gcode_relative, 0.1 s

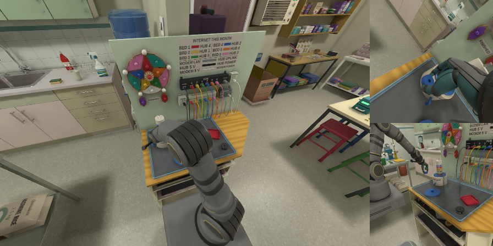R 512 173 143, 0 0 -100, 98 21 0, 14, tips 14 23 104, 13 61 105, 6 37 53. Base. Head -18 44. Camera 18 134 765, 68 -22 -69, -31 -95 0

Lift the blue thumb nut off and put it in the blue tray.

G91 G1 X-6.1 Y4.2 Z-18.3 A0.0 B0.0 C-3.8 S0.0
